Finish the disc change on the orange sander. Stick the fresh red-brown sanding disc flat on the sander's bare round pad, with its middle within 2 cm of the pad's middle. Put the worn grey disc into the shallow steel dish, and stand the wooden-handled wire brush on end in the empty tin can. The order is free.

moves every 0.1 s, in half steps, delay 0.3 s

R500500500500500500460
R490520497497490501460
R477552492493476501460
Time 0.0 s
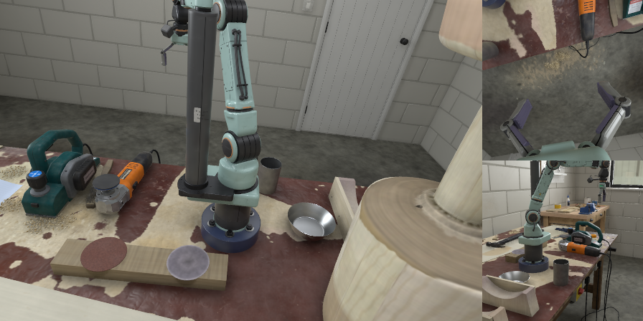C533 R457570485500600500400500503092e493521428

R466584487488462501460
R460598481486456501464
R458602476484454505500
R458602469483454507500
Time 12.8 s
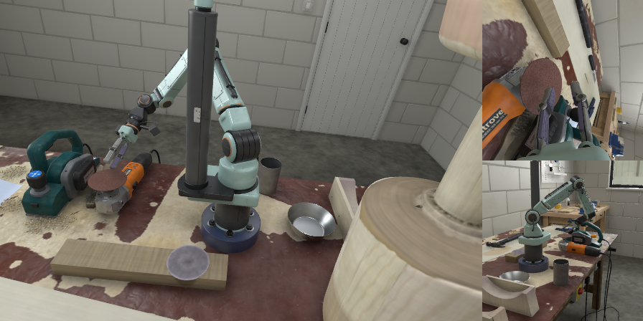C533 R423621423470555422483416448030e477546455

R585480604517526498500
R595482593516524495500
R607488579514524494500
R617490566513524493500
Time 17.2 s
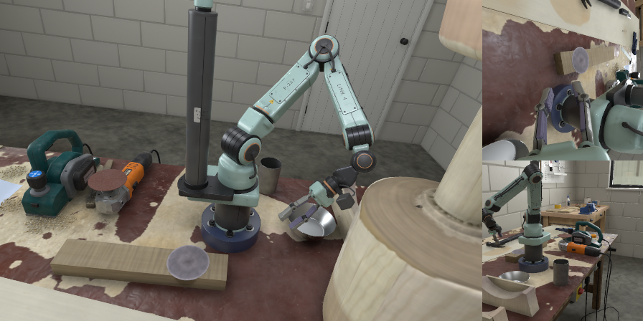C533 R537616370432571479429430495030e550537431

R394542426504518522500
R500500500500498500500
R498502499500500500500
hold
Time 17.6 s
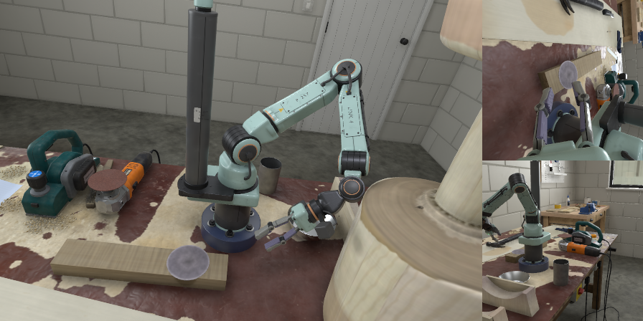C533 R525618359424564485435424501030e564546421

hold
hold
R477506492505504496500
R452512484506508492500
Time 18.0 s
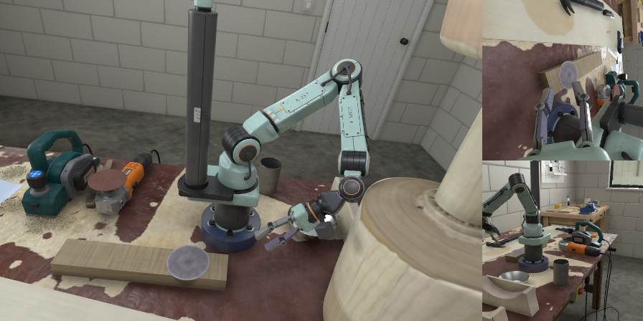C533 R525618358424564485436424501030e564546421

R418522475510512489500
R401530473510512494500
R394540473508508511500
R397544477504500527500
R412544483501494537500
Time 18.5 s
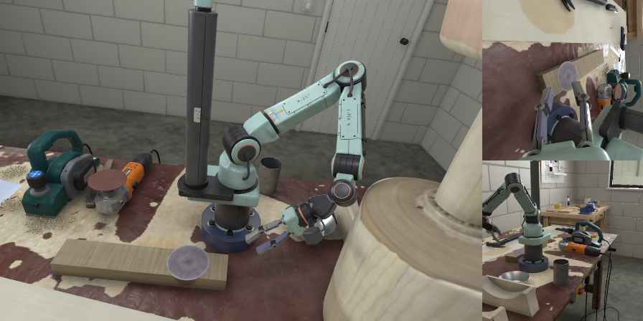C533 R520620357426566489433425501030e565546415

R427538489500492534500
R454526494499494524500
hold
hold
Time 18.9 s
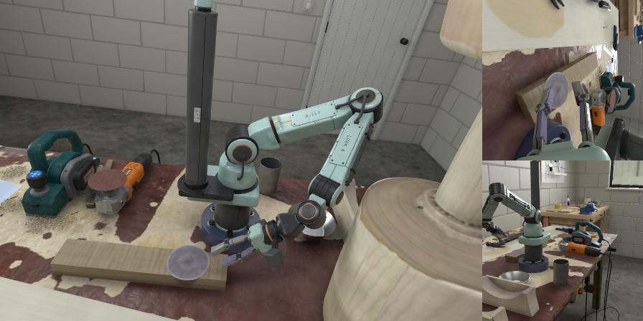C533 R501627352419559494441419500030e573558400

hold
hold
Re507518508
Re515544519
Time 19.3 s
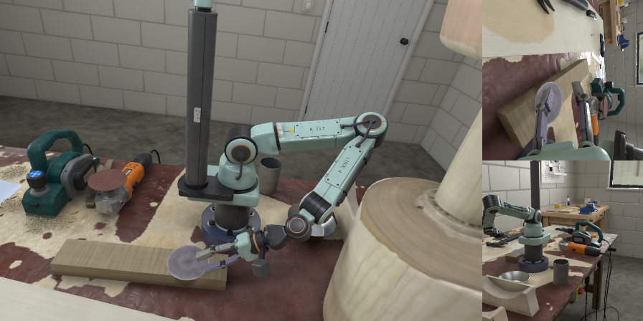C533 R495630351414550491450413499030e576567397

Re519570528
Re518584530
Re515590528
R501500498e510592523
Re504594518
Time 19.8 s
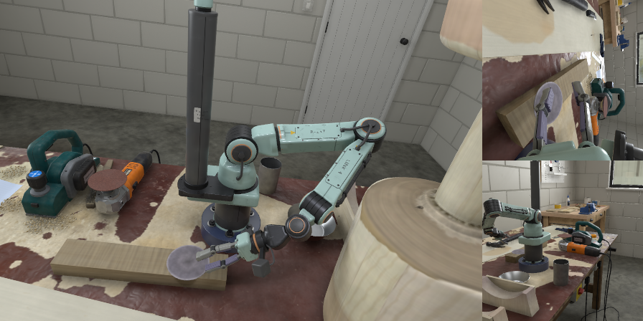C533 R495630351414550491450413499030e578573399

Re500588513
hold
hold
hold
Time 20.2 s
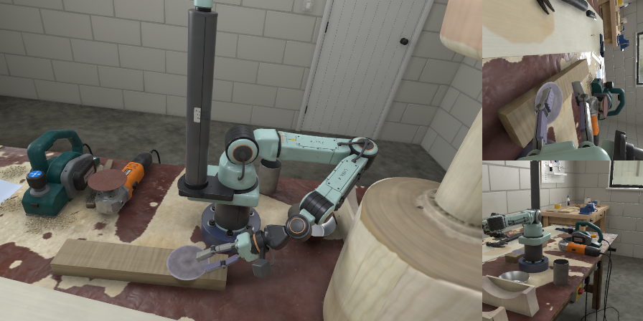C533 R495630351414550491450413499030e580588404

hold
R479522498502506505500
R461544493503510511500e490554454
R447562490505514516500
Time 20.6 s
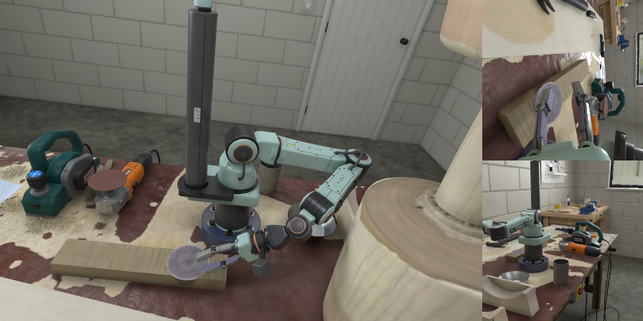C533 R495630351414550491450413499030e580595405

R448568491505514516500e481562438
R463568492503510511500e485536447
R481566492502506505500e488522462
R495554502501502503500
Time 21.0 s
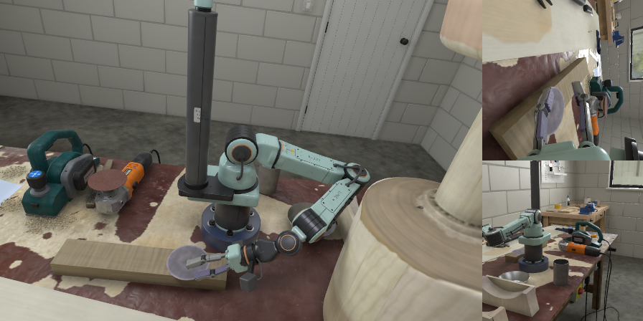C533 R489637350410544497456410500030e579602399

R498540512
R497522523
R495508527e503492511
R497502523e506482506
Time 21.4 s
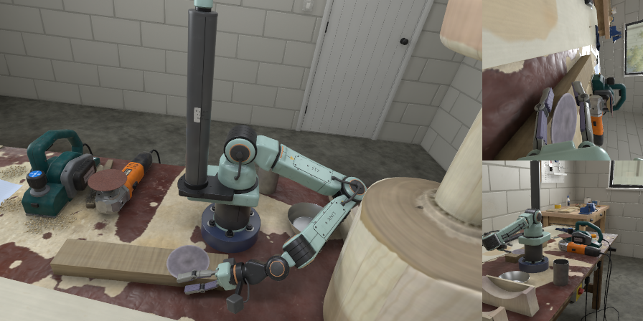C533 R485648349409541501459409500030e576608392

Re506478497
hold
hold
hold
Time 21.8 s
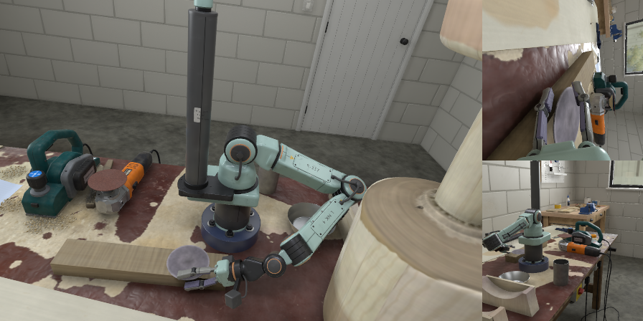C533 R484650353409540501460409500030e577608394

R500500500500500500470
hold
hold
hold
hold
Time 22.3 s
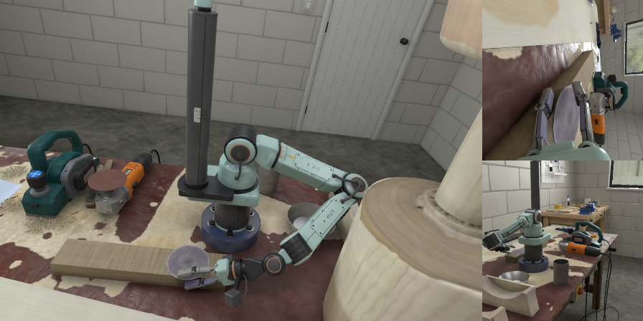C533 R484650353409540501460409500030e577606394

R501502503
hold
R501504503
R502500501
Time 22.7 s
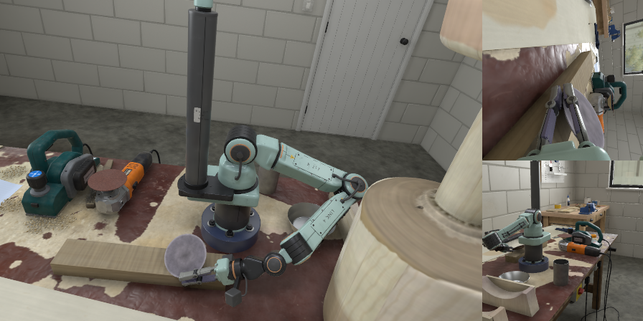C533 R484649353408539501461408501004e577606394

R502496501
R502492501500502496500
R502490501
R502490501
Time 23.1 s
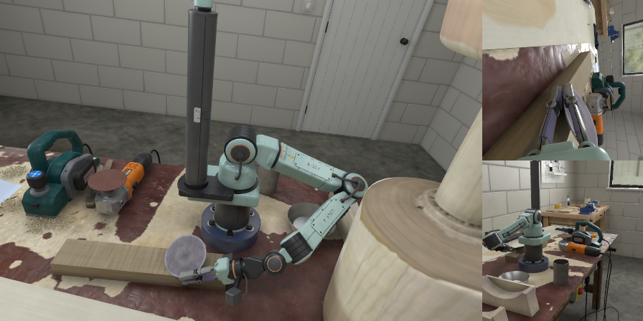C533 R484649353408539501461408500003e577607394

R502490501
R502490501
R500488500
R500488500
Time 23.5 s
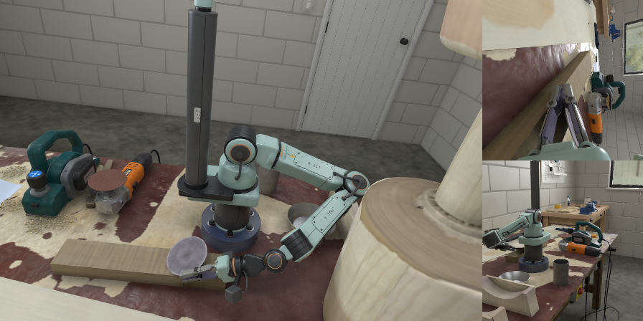C533 R484647353408540502460408500001e578605394

hold
hold
hold
hold
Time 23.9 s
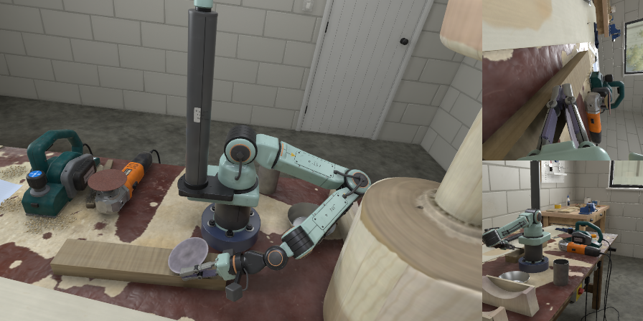C533 R484645353409541502459409500001e578604394

R508494497493490510500
R517488493487482520500
R527484492481472528500
R530482491480470530500
R536482492477470526500
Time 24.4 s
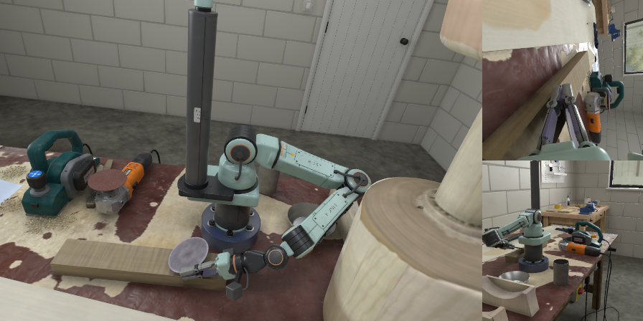C533 R485645353408540501460408501001e578604395

R544480494474470523500e488506591
R556482498471468516500e487490593
R563482501469466508500
R570482505468466501500
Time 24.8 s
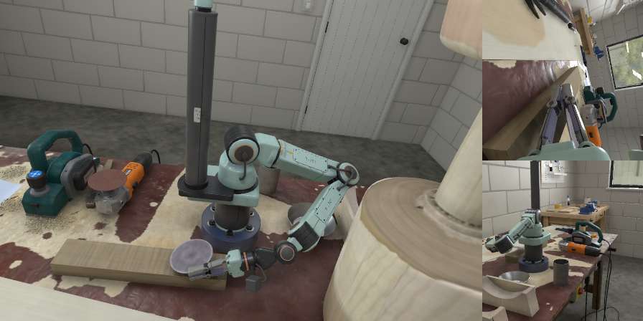C533 R489642352405523481475403507001e577609411

R573482507466468496500
R579484510466468491500
R582484512467468489500
R587482519471466487500
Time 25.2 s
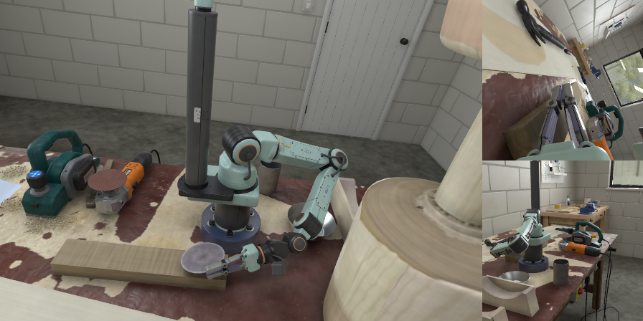C533 R500639352409512460479404520001e574607428

R592480528475464487500
R597478544485460485500
R600478559494458486500
R599478575508458489500
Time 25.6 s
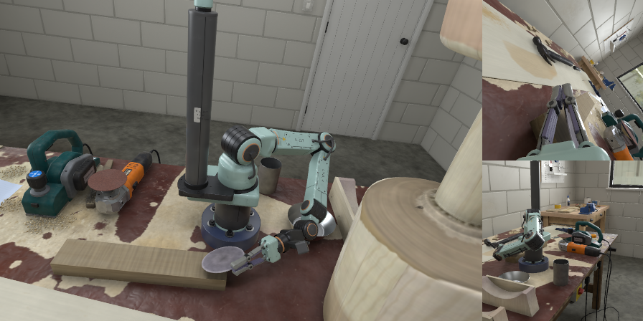C533 R514636354419507441468411533001e568603443

R595478586518460491500e400416583
R589478592523460494500e398414568
R588478594525460495500
R589478597522460496500
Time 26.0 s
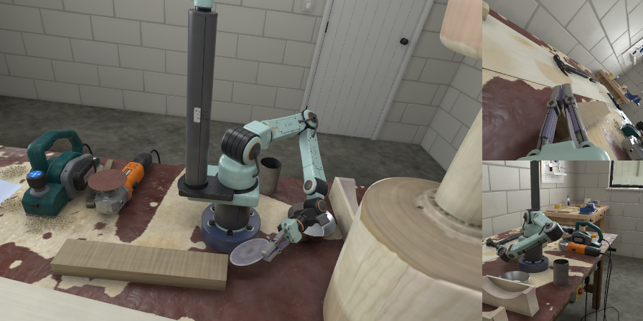C533 R530632363437510423453416528001e555592460

R589478597520458497500
R590478600515458497500
R588480599511456497500
R587490596507454495500
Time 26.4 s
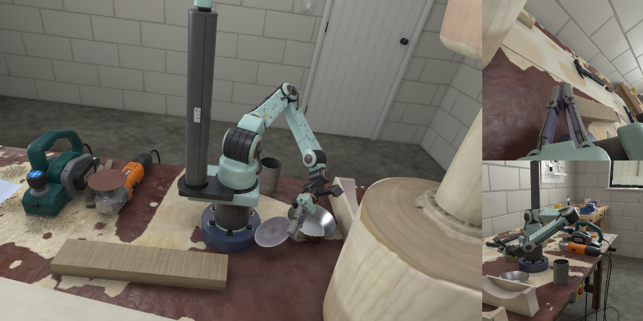C533 R544629377454522414447416507001e538577470

R585500592506454494500
R582516584506452494500
R576528579506454494500
R567548567506458494500
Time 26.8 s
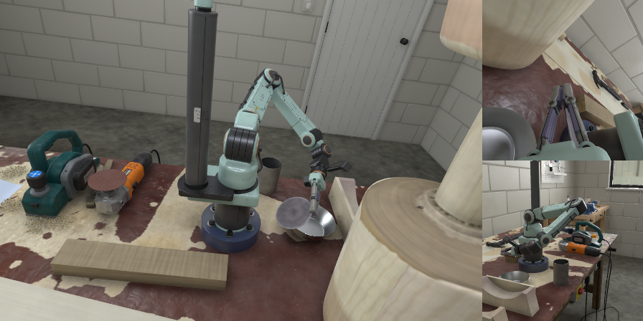C533 R561625396481531407446417484001e523570473

R554562556504466493500
R536570535503478495500
R518570517
R505560503
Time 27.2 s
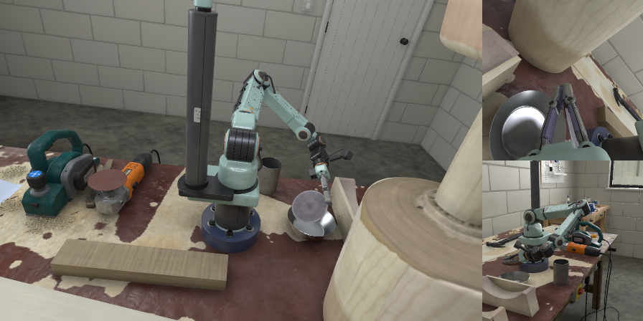C533 R574629410507534406450420467001e517574475

R500550500502500501510
R498530499
R500516500500500500500
R500504500
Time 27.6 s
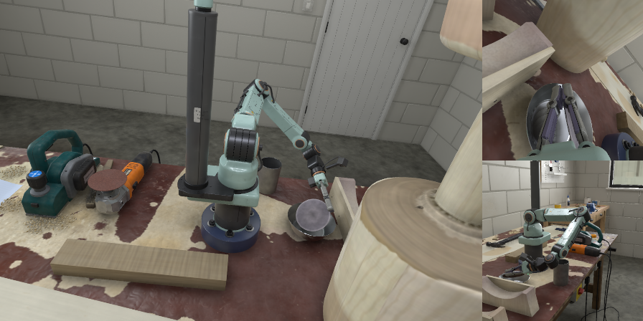C533 R579640415517535408452421461001e518581476

hold
hold
R507486513
R514470525
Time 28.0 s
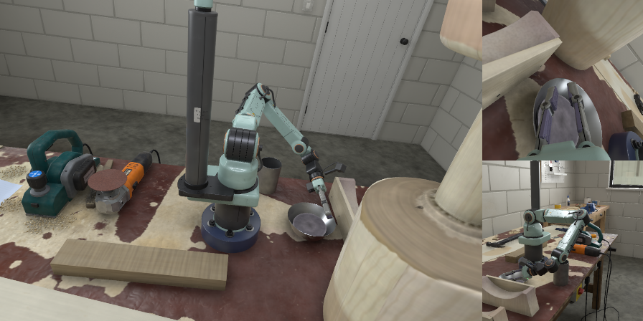C533 R579644415517535408452421461016e520584476

R519442533
R515422535501498498523
R498418555509496491500
R478428584516492483500
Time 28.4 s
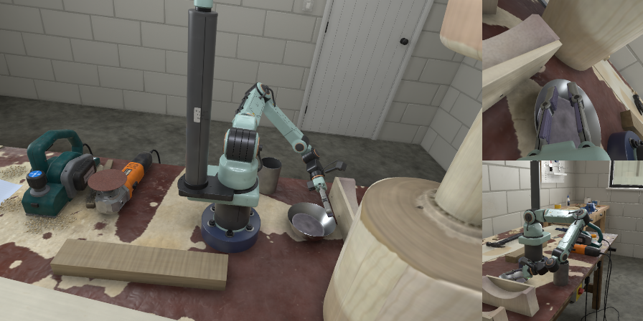C533 R579643416517535408452421461016e519583476

R462442607524490476500
R454452613526490473500
R445462613529492475500
R434472612529494475500
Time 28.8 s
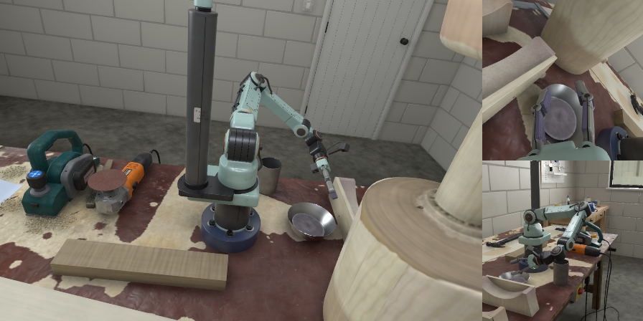C533 R580630425521538410449425457039e513573476

R424480609530496477500
R419486606531496480500
R412490603533498481500
R407492598532500483500
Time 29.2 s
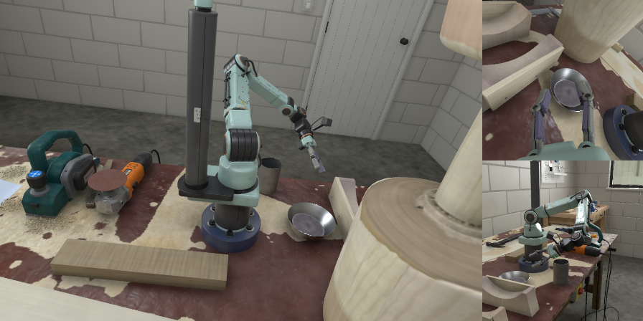C533 R572623442531547417443439445039e500561472

R400496592533502486500
R395496583532502487500
R388498574532504490500
R385500568531506494500
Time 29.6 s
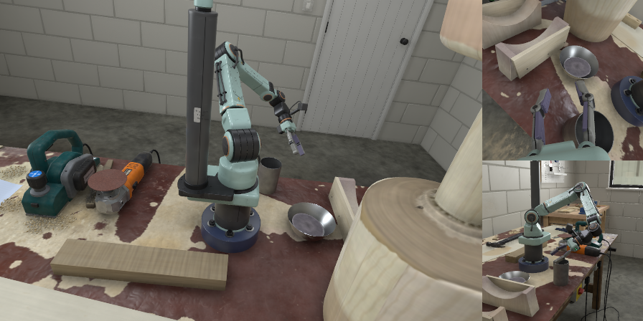C533 R556620463540558429437461433039e491553466

R382500564530508495500
R380500561530508495500
R377500557530510495500
R374502551529510497500
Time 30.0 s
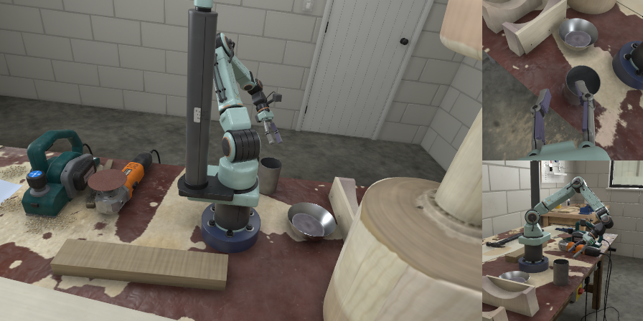C533 R537620476543568440434478428039e486547460

R372502541528512499500
R370500533526512502500
R368500523525514504500
R366500518522516505500
